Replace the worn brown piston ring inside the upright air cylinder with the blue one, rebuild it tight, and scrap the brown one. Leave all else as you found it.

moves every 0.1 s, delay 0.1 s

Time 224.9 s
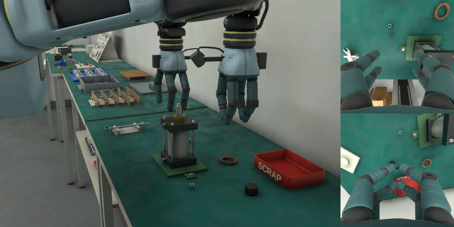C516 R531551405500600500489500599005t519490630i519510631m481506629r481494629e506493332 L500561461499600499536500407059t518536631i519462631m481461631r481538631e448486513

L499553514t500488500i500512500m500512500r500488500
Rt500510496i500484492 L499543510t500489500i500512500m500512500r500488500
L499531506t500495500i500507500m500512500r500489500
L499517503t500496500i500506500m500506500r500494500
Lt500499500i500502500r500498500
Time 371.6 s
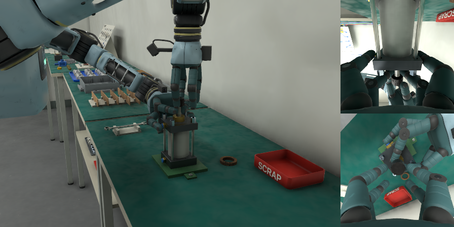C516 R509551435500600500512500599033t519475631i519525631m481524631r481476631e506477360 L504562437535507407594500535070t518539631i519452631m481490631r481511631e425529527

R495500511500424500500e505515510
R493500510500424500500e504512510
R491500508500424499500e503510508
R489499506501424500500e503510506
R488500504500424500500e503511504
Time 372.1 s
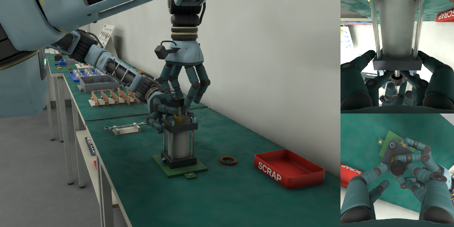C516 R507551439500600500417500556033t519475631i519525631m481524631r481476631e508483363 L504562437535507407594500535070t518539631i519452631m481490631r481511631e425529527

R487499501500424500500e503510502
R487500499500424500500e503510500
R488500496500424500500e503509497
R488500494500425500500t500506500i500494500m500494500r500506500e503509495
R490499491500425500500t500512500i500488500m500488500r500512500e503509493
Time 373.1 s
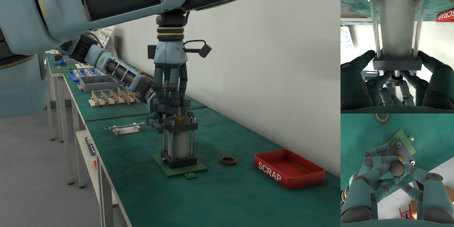C516 R500551437500600500472500404020t519481630i519517630m481506626r481494626e510490361 L503562437535507407594500535070t518539631i519453631m481490631r481511631e425529527

R498499499500501500500t500527487i500462477m500476484r500524484
R499499500500504500500r500524484
R500499503500524500500
R503499506500548500500i500462476e498495506
R505499507500567500500e497492508
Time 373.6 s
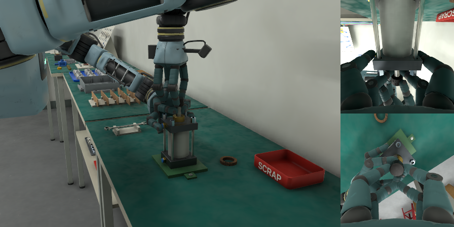C516 R500551437500600499460500408019t519482630i519517630m481505626r481495626e510490362 L503562437535507407594500535070t518539631i519453631m481490631r481511631e425529527

R507499507500574500500e497491507
R509499505500576500500e497492505
R510499503500576499500e497492504
R511499500500576499500e497491501
R511499498500576499500e497490499
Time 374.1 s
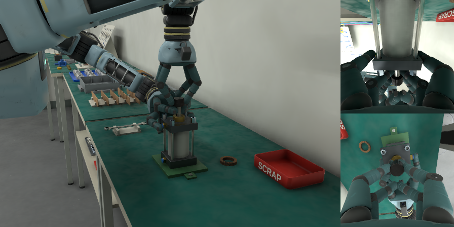C516 R503551440499600500401499490019t519482630i519517630m481505626r481495626e509486364 L504562437535507407594500535070t518539631i519452631m481490631r481511631e425529527

R511499495500576500500e498492497
R510499493500576500500e498492494
R508499491500576500500e497490493
R506499489500576499500e496488493
R504499487500576500500e496488492
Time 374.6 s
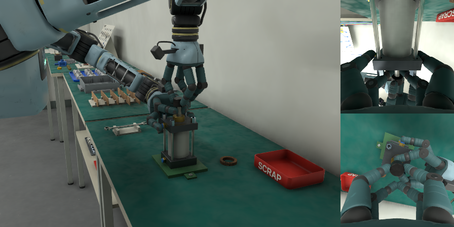C516 R508551438499600500445499584019t519483630i519517630m481505626r481495626e508482363 L504562437535507407594500535070t518539630i519452631m481490631r481511631e425529527

R501499486500576500500e495487492
R499499487500575500500e494486492
R496499487499575500500e493485494
R493499488499576500500e493484496
R491499489500576500500e492483497
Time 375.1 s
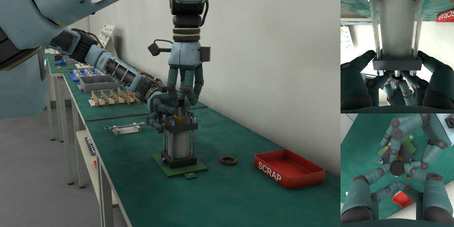C516 R508551433500600501549500587019t519483630i519517630m481505626r481495626e505476359 L504562437535507407594500535070t518539630i519452631m481490631r481511631e425529527

R489499491500576500500e490482499
R488500493500576500500e489481502 Lm500532480
R487499496500576501500e487481507
R486500498500576501500e486480510
R487500500500576500500e485480513 Lm500531481r500465477
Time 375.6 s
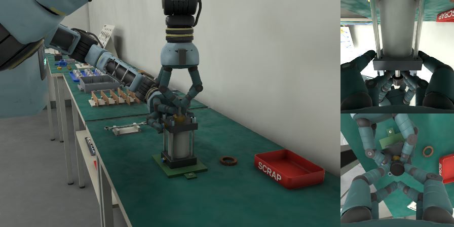C516 R504551431500600501600500496019t519483630i519517630m481505626r481495626e501469359 L503562436535507407594499535070t518539630i519453631m481491631r481511632e425529527

R488500502499572500500e484481515
R491500502499552500500
hold
R497500498500511501500
hold
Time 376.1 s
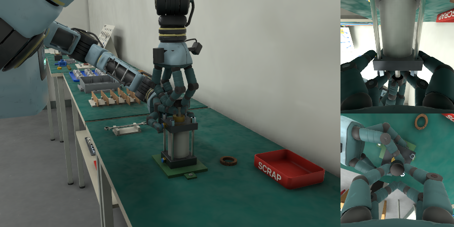C516 R501551432501600500569499428019t519482630i519517630m481505626r481495626e495462364 L503562436535508407594499535070t518539630i519453631m481491631r481511632e425529527

hold
R498500497500500500500
hold
Rt500514495i500479491m500487493r500513493 Lt500485498i500522498m500516492r500481490
Rt500501500i500501500m500499500r500499500 L499500501499499500500t500499500i500499500m500499500r500499500
Rt500498500i500502500m500502500r500498500 Lt500502500i500498500m500498500r500502500
R498500498t500496500i500504500m500504500r500496500 L499500501499500500500t500504500i500496500m500497500r500504500
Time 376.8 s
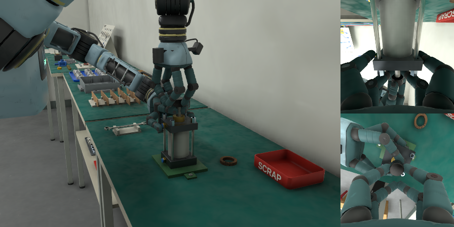C516 R501551432500600500568500427020t519481630i519517630m481506626r481494626e495461364 L503562436535508407594499535072t518540630i519452630m481489631r481511632e425529527

R499500499500499500500t500491500i500509500m500513502r500487502 Lt500510500i500491500m500485499r500516498
Rt500490500i500509500m500516503r500484503 L499499500t500522500i500481500m500456498r500542496
R499497499500499500500t500495500i500506500m500516503r500485503 Lt500522501i500485501m500454499r500546498
R499492499m500511503r500490503 Lt500512500i500491500m500467499r500533498
R499484499m500507502r500493502 Lt500499500r500515499
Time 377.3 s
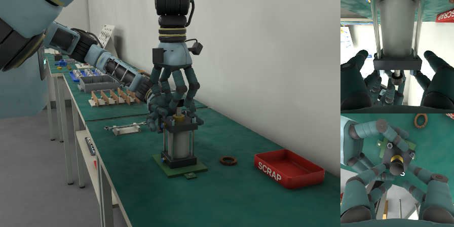C516 R501551432500600500568500427040t519471631i519527631m481520629r481479629e495462364 L503562437535507407594500535110t518561631i519435631m481456632r481544632e425529527

R499475499 Lt500494500i500502500
R499472499t500501501 Li500505500
R499475499 Li500507500
R499482499m500501500
hold
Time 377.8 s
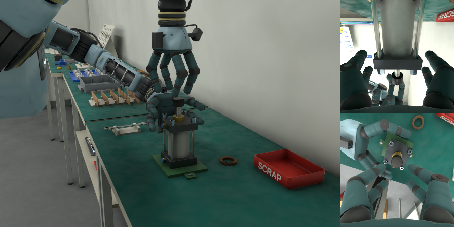C516 R500542432500600500569500427039t519472631i519527631m481527631r481473631e494459361 L503562437535507407594500535105t518559631i519438631m481441631r481559631e425529527

hold
hold
hold
Rt500498500i500503501m500502501r500497501
Rt500489502i500512503m500511503r500488503
Rt500475502i500525503m500525503r500475503
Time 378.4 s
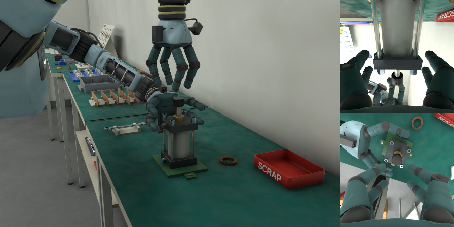C516 R500540432500600500569500427041t519471632i519529631m481529631r481471632e493459360 L503562437535507407594500535102t518559631i519441631m481441631r481559631e425529527

Rt500471501i500532501m500533500r500467500
Rt500474498i500528498m500529497r500472497
Rt500484497
hold
Rm500503499
